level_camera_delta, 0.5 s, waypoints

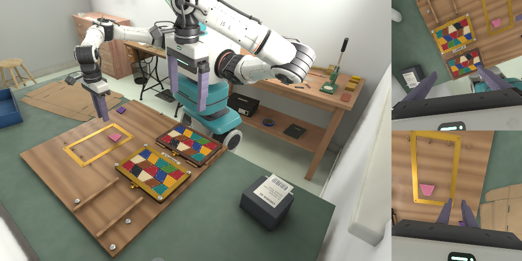R -374 542 789, 0 100 1, -75 0 66, 29. L -20 342 608, 0 100 0, -61 0 79, 128. Base. Camera 602, 1 61 79, 100 -2 0

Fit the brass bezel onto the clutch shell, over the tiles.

R514500477500494500500 L504500499500499500500 B500500475
